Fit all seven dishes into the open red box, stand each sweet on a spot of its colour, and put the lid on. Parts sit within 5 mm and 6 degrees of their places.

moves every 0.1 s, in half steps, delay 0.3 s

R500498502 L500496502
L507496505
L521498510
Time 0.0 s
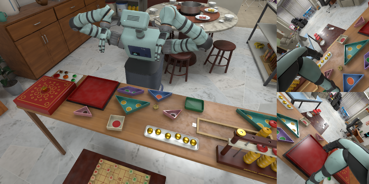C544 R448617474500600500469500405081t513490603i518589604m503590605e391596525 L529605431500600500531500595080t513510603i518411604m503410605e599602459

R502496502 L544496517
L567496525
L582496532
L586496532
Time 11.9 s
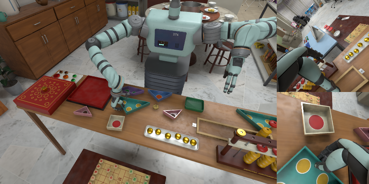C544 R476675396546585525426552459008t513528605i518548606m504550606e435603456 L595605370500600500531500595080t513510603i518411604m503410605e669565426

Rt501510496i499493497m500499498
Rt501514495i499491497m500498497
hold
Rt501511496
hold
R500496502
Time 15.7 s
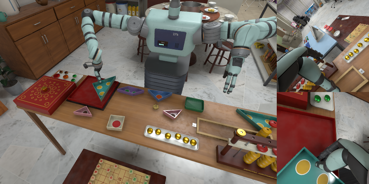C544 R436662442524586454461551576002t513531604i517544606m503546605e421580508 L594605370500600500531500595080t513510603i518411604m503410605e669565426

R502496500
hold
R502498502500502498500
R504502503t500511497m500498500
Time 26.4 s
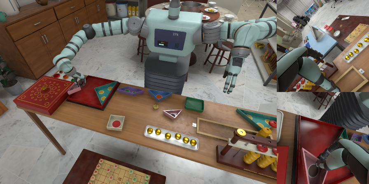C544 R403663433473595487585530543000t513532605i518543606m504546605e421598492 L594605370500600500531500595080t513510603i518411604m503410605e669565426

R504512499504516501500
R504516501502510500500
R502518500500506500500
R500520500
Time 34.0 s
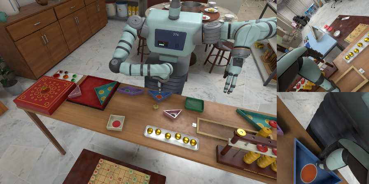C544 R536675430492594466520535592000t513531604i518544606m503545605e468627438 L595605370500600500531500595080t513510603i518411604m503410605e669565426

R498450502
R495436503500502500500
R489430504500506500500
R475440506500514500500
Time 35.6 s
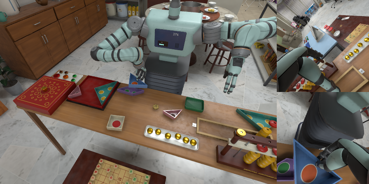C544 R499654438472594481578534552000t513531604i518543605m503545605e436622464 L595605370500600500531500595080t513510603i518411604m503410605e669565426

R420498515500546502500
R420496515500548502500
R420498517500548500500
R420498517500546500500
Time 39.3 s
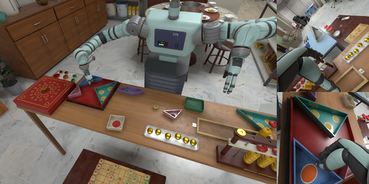C544 R415673455486593533537536414000t513531604i518543605m503545604e432625529 L594605370500600500531500595080t513510603i518411604m503410605e669565426

Rt500502500i500498500m500499500
Rt500499500i500501500m500501500
Rt500499500
Rt500499500i500505501m500503500
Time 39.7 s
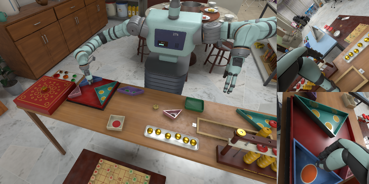C544 R415673455486593533537536414000t513531605i518543606m503545604e432625529 L594605370500600500531500595080t513510603i518411604m503410605e669565426

Rt500498500i500505500m500503500
Rt500497499i501509501m500504500
Ri501510500m500502500
Rt500499500
Rt500501500i500506499m500501500
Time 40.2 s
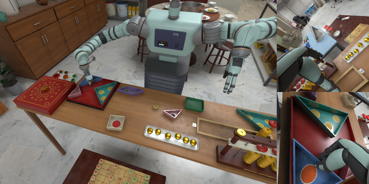C544 R415673455486593533537536414005t513528605i518544606m503547604e432625529 L594605370500600500531500595080t513510603i518411604m503410605e669565426

Rt500501500i499501499m500502501 Lt500498501i500502501m500503500
R500488502 L510502502500498500500t500492501i500508501m500508500
R500476502m500502501 L520506499502496500500t500489501i500511501m500512500
R502460502 L535516496504490499500t500488500i500512500m500512500
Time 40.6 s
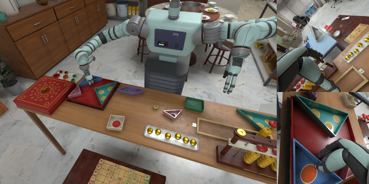C544 R415673455486593533537536414012t513527604i519553606m503549604e432625529 L594605370500600500531500595080t513510603i518411604m503411605e669565426

R504442501 L552526494504486499500t500488500i500511500m500512500
R506424501 L568534493504482499500t500488500i500511500m500512500
R512412504496498497500 L581540491506480499500t500486500i500512500m500512500
R527408510489496494500 L585542490506480499500t500487500i500511500m500512500
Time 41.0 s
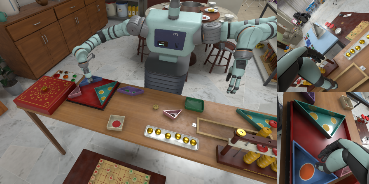C544 R415667455486593533537536414012t513527604i518552605m503551605e431622529 L600608369501600502526498596061t513498604i518424605m504423605e670566428

R544406515483492491500 L585544490506478499500t500489500i500512500m500512500
R561404522478488488500e515508529 L583544491506478499500t500492500i500506500m500505500
R575408527472484485500 L583542489507478497500t500497500i500505500m500505500
R571420524472484485500 L585542490506478499500t500501500m500501500
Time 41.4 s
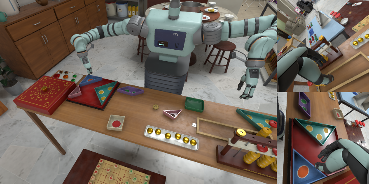C544 R419648456488595527539530413012t513527604i518552605m503552605e429615531 L617618367500600507512493599032t513483605i518438606m504438605e675566437

R562434520476488486500 L585544490506478499500t500494498i500507498m500504499
R544454515484492487500 L583544489506478499500t500498500i500501500m500501500
R527472510491494490500 L583544489506478499500t500494499i500504499m500502499
R511486506 L583542489508478501500t501489497i500507498m500504499
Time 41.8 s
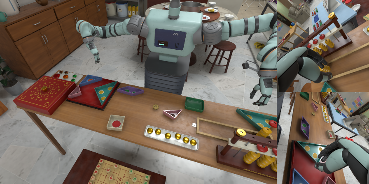C544 R434630460495600507551508414012t513527604i518552605m503552605e433618538 L636628365499599512495488599022t513479605i518445606m504444605e676566443

R504494503 L583542489508478501500t500501500i500498500m500500501
L583542489506478501500m500499501
L583544491506478501500
L576544492504480501500
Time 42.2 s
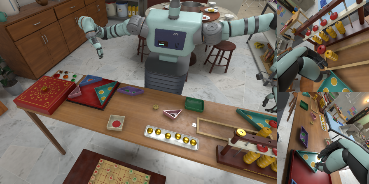C544 R439625462500600501554501416012t513527604i518552605m503552605e435621539 L654638362495598518478481596008t513470603i518451604m504447604e676566443

L566546493504482501500
L550550494504486501500
L533552497502492498500
L516548499500496498500
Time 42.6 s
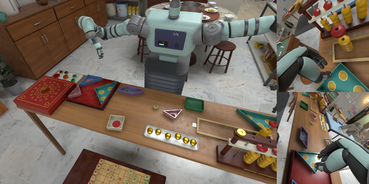C544 R440625462500600501554501416012t513527604i518552605m503552605e435621539 L671649360490597521464477590017t513476604i518445605m504445606e676568439

L506542501
L502528502
L500514502
L500504502
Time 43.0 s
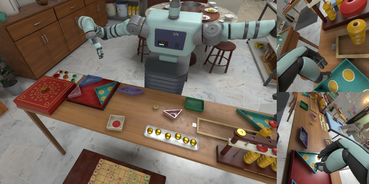C544 R440625462500600501554501416012t513527604i518552605m503552605e435621539 L678660359489597523459475587018t513476604i518445605m504445606e675572433

hold
hold
hold
R500498502
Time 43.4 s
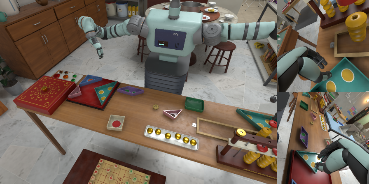C544 R440625462500600501554501416012t513527604i518552605m503552605e435621539 L678664359489597522459475588018t513476604i518445605m504445606e675573431

hold
L500498500
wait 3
L500502502
L499512504
L497524504
L498532502
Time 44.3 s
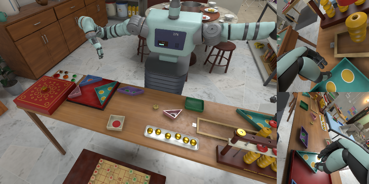C544 R440625462500600501554501416012t513527604i518552605m503552605e435621539 L678664359489597522459475588018t513476604i518445605m504445606e675573431

L498534502
L500530502t500498501i500502501m500503500
L499520504t500496501i500504501m500506500
L499510504t500496500i500505500
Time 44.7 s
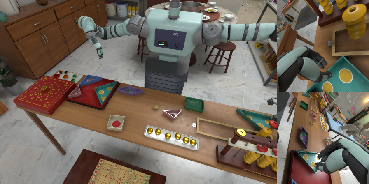C544 R440625462500600501554501416012t513527604i518552605m503552605e435621539 L677669359489597522459475588018t513476604i518445605m504445606e674576429

L500502502t500494500i500507500m500506500
Lt500494500i500507500m500506500
Lt500495500i500507500m500506500
Lt500494499i500506499m500501499
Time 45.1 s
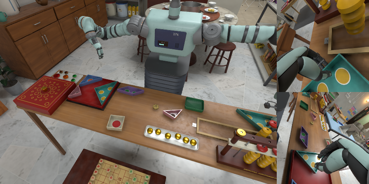C544 R440625462500600501554501416012t513527604i518552605m503552605e435621539 L677675359489597522459475588011t513473605i518448606m504450606e673578427

Lt500497499i500504499m500502499
Lt500493497i500505498m500503498
Lt501489496i499507497m500505498
Lt501488496i499508497
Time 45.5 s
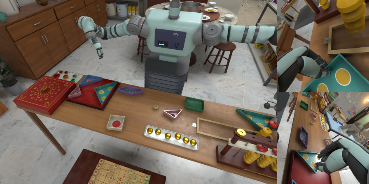C544 R440625462500600501554501416012t513527604i518552605m503552605e435621539 L677675359489597522459475588001t513469605i518455606m503454606e673578426

hold
Li499507497
hold
L500490502
L500478502
L500462502
L500446502
L500428502
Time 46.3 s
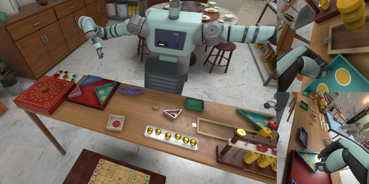C544 R440625462500600501554501416012t513527604i518552605m503552605e435621539 L677674359489597522459475588000t513468605i517456606m503455605e673578427

L500414502
L500408502
L500406502
L500406502
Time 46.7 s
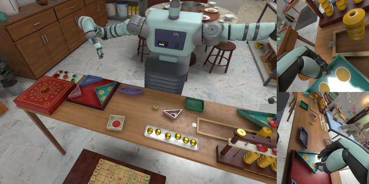C544 R440625461500600501554501416012t513527604i518552605m503552605e435621539 L677664359490597522459476588001t513469605i517455606m503455606e675573432

L498406502
L491414503502504500500
L483426505502510500500
L466442509502520502500
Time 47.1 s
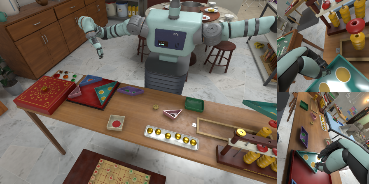C544 R440625462500600501554501416012t513527604i518552605m503552605e435621539 L677644359490597522459476588000t513469605i517456606m503455605e676567439

L451460512504528503500
L437476514504538501500
L424488516506544501500
L418494519506548501500
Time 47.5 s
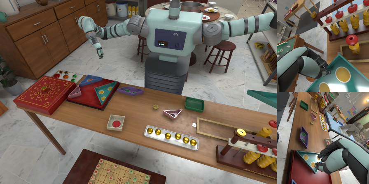C544 R440625462500600501554501416012t513527604i518552605m503552605e435621539 L673629360491597523466475591000t513469605i517456606m503455605e676564444

L416498518506548501500
L416498518506550501500
L414498520506550501500
L414496520506548501500
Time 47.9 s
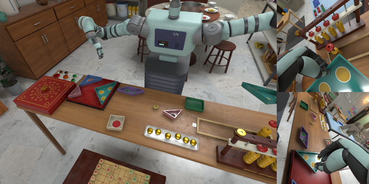C544 R440625462500600501554501416012t513527604i518552605m503552605e435621539 L658626364500596528496472596000t513469605i517456606m503455605e676564444

L416496520506548499500
L416498518504550499500
L416498520504550499500
L416496520504548499500
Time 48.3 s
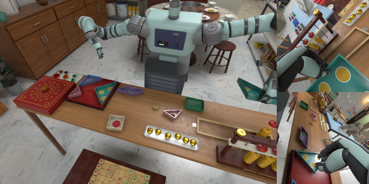C544 R440625462500600501554501416012t513527604i518552605m503552605e435621539 L639626367511595530531468590000t513469605i517456606m503455605e675565440

L417496521505548497500
L417498521505548497500t500487495m500503498e473512443
L416496520505548497500e467504442
L415496522503548496500e461508439
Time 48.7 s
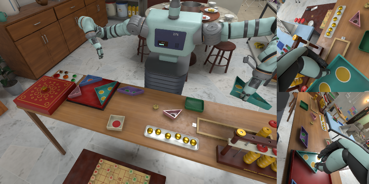C544 R440625462500600501554501416012t513527604i518552605m503552605e435621539 L621626371523594526561465571000t513469605i517456606m503455605e673568431

L417496523503548496500e458514438
L419496523503548496500e453512440
L419496521503548494500e445510438
L417496521501548494500e439508439
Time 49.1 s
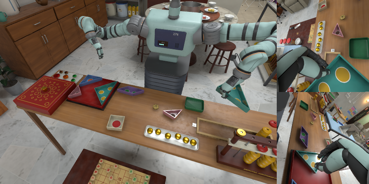C544 R439625462500600501554501416012t513527604i518552605m503552605e435621539 L602626375534592517582462543000t513468605i517456606m503455605e666570419

L417498523501548496500
L419496523501548496500
L421496523499548496500
L421496523499548496500
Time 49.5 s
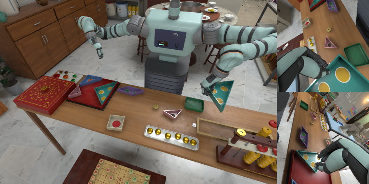C544 R439625462500600501554501416012t513527604i518552605m503552605e435621539 L584626379542591504590458510001t513468605i517455606m503455605e654572405

L421498523499548496500
L419496521499548496500
L421496521497548495500
L423496524496550497500
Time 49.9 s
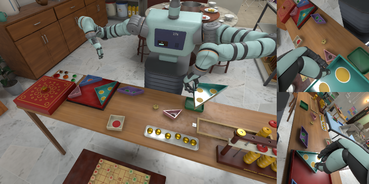C544 R439625462500600501554501416012t513527604i518552605m503552605e435621539 L566626383544589488586454476001t513468605i517455606m503455605e638574394

L423498524496548497500
L425496522496548497500
L430496521496546497500
L440496518496538499500
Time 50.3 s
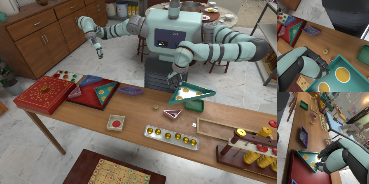C544 R439625462500600501554501416012t513527604i518552605m503552605e435621539 L548626387539587471570451447001t513468605i517455606m503455605e618576388

L453496515496530499500
L470496509496522499500
L483496505498512500500
L493496503
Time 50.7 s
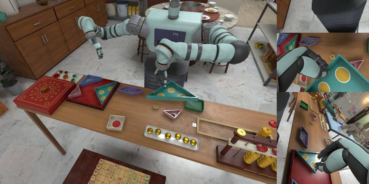C544 R439625462500600501554501416012t513527604i518552605m503552605e435621539 L531626391529586458547449428001t513468605i517455606m503455605e600578387

L502496502498502502500
L504496503
hold
hold
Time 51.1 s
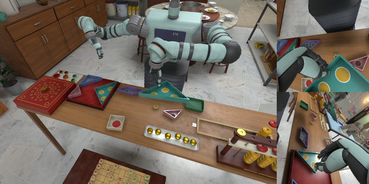C544 R439625462500600501554501416012t513527604i518552605m503552605e435621539 L526626392524585454539448424001t513468605i517455606m503455605e594578388

hold
hold
L506498501
hold
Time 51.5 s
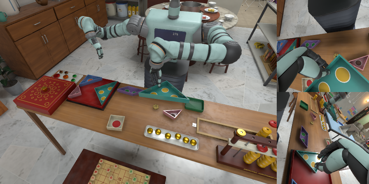C544 R439625462500600501554500416012t513527604i518552605m503552605e435621539 L526626392523585453539448424001t513468605i517455606m503455605e595578388

L504496503
hold
hold
B500498500
Lt499487495m501503499 B500492500
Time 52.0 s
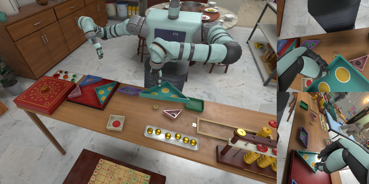C544 R439625462500600501554500416012t513527604i518552605m503552605e435621539 L526626392523585453539448424001t513468605i517455606m503455605e595578388

B500484500
B500475500
L493496505498500498500 B500466500
B500459500
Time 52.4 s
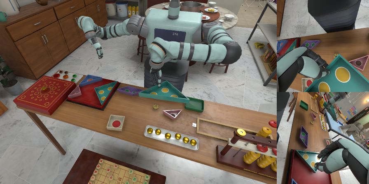C544 R439625462500600501554501416012t513527604i518552605m503552605e434621539 L526626392523585453539448424001t512468605i517455606m503455605e594578388

B500452500
B499446500
B499441500
B500437500
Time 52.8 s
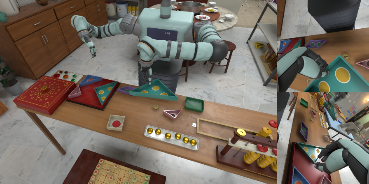C544 R425625466500600501554501416012t513527604i518552605m503552605e420621544 L512626396524585453539448424001t512468604i517455606m504454606e580578393

B500434500
Lt501487495 B500432500
B500431500
B500431500
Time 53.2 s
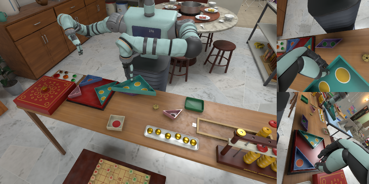C544 R401625475500600501554501416012t513527604i518552605m503552605e396621552 L488626405524585453539447424001t512468604i517455606m504454606e556578401

B499433500
B499435500
B500439500
B500444500
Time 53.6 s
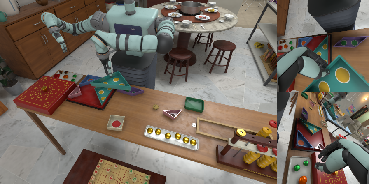C544 R375625483500600501554500416012t513527604i518552605m503552605e367621561 L462626413524585453539447424001t512468604i517455606m504454606e527578411

L506496499 B500449500
B500455500
B500462500
B499470500
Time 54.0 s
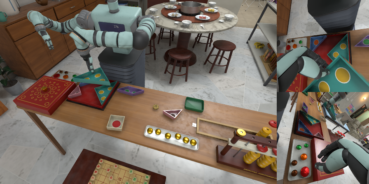C544 R345625493500600501554500416012t513527604i518552605m503552605e341621570 L432626423524585453538447424001t512468604i517455606m504454606e501578419

Lt502487495 B499479500
B500487500
hold
hold
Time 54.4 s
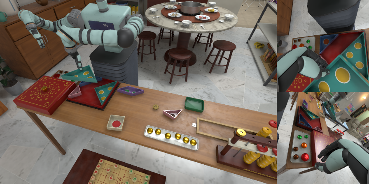C544 R329625499501600501554500416012t513527604i518552605m503552605e325621576 L416626429524585453538447424001t512468604i517455606m504454606e485578425

hold
hold
hold
hold
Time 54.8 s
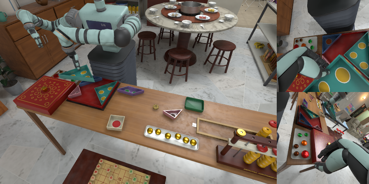C544 R326625499500600501554501416012t513527604i518552605m503552605e322621577 L414626429524585453539447424001t512468604i517455606m504454606e482578426

hold
hold
L504498501
L504506503
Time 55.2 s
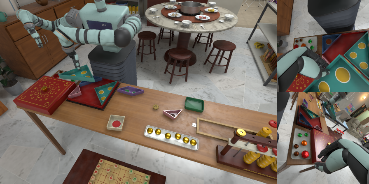C544 R326625500500600501554500416012t513527604i518552605m503552605e322621577 L413626430524585453539447424001t512468604i517455606m504454606e482578426

L502520502500500502500
L502540502501500504500
L502556502501500506500
L502566502501500506500
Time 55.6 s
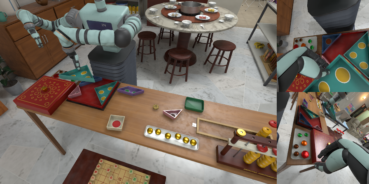C544 R326625500500600501554501416012t513527604i518552605m503552605e322621577 L414627430524585453539447424001t512468604i517455606m504454606e482579426

L504570503501500508500
L504570503501500508500
L502570502501500506500
L502568502501502506500
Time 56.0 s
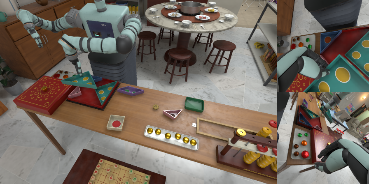C544 R326625500500600501554500416012t513527604i518552605m503552605e322621577 L413639430521587455541450423001t512468604i517455606m504454606e484589425

L502562502501502506500
L504546503501500506500
L504526503
L504510503
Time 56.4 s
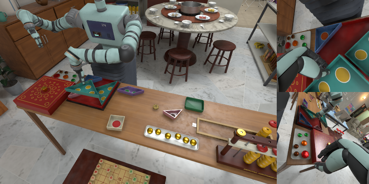C544 R326625500500600501554500416012t513527604i518552605m503552605e322621577 L413656430516588456543453423001t513468604i517455606m504454606e486602426

L502500502
hold
hold
hold
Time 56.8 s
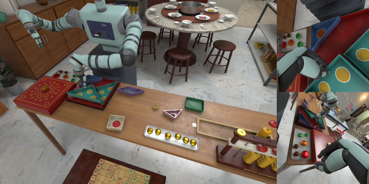C544 R326625500500600501554500416012t513527604i518552605m503552605e322621577 L413664430513589456544455422001t513468604i517455606m504454606e487608427

hold
L502498500
L502502500498502500500
L502510502
